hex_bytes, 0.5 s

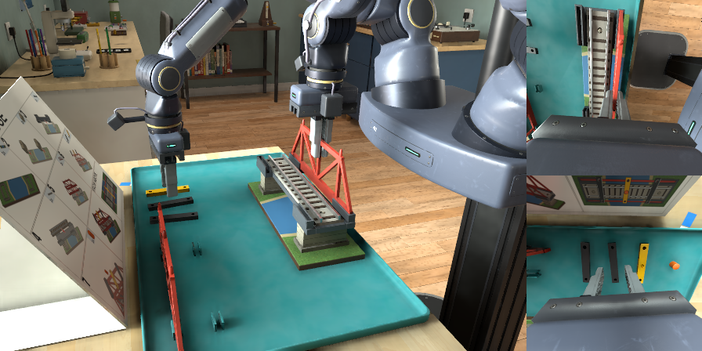R -186 394 799, 0 100 0, -39 0 92, 38. L 108 300 763, -1 100 0, 96 1 29, 5. Base. Camera 444, 0 42 91, 100 -1 0

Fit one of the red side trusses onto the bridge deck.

800800800800800800A787FF7F77FD80280F7FED2A800800800
